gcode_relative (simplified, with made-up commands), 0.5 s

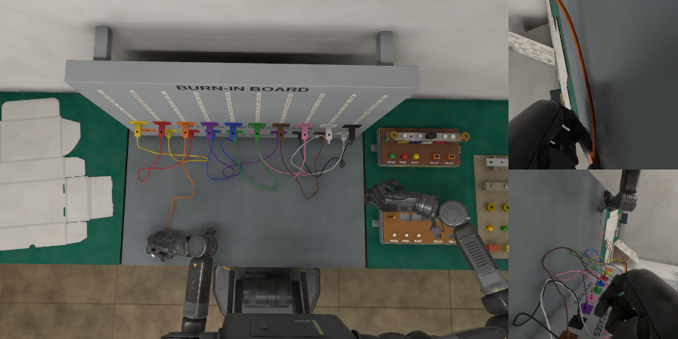R 410 -294 163, 73 34 -59, -43 90 0, 16, tips 17 25 106, 17 69 108, 7 44 74, -10 40 66, -21 39 60. L 177 399 3, -59 55 -59, -68 -74 0, 4, tips 17 -33 106, 18 -60 107, 6 -44 65, -9 -40 58, -21 -40 52. Base. Camera 303 78 1275, 13 -1 -99, 2 -100 1

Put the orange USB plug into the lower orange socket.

T2 G91 G1 X1.0 Y0.6 Z32.6 A-1.6 B-0.2 C-2.5 S0.0
T2 M100 (thumb) 0.1 -5.3 -2.5
T2 M100 (index) 1.3 6.1 -2.4
T2 M100 (middle) 0.0 -1.8 -1.4
T2 M100 (ring) -0.8 -2.6 -1.4
T2 M100 (little) -0.4 -1.2 -1.0
